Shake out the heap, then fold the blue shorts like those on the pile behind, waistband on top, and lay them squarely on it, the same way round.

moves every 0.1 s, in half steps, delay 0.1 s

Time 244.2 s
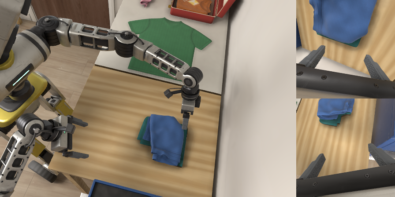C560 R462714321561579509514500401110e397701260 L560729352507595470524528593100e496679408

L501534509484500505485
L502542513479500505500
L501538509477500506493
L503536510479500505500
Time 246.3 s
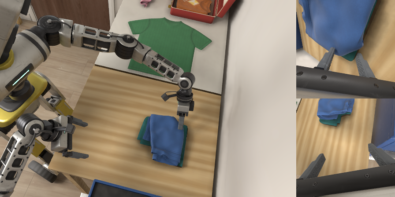C560 R462714321561579509514500401110e396701260 L558750354501586448521550584054e495694417

L500510497
L499506496500500500494
L498504494
L497504492500500500495
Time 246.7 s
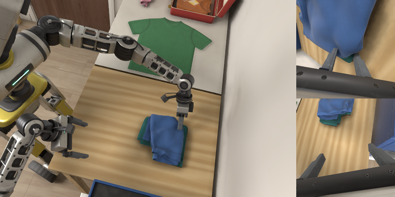C560 R462714321561579509514500401110e396701260 L558752354502586448521550584042e495695416

L499504491
L499504491500502500494
L497504490
L497506492500500500492
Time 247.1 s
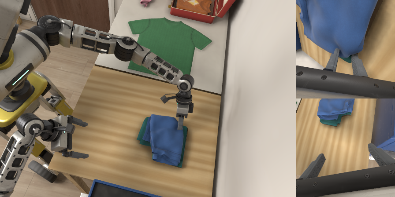C560 R462714321561579509514500401110e396701260 L558752353501586448521550584031e495695415

L497506492
L498506494500500500497
hold
L499504496500500500496
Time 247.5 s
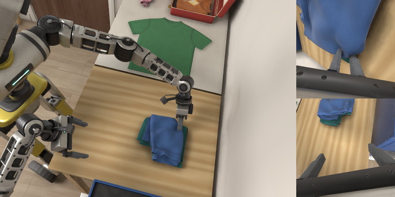C560 R462714321561579509514500401110e396701260 L558752351502586448521550584021e495695414

L498502494
L499502496500500500495
L499502496
L499500496500500500496
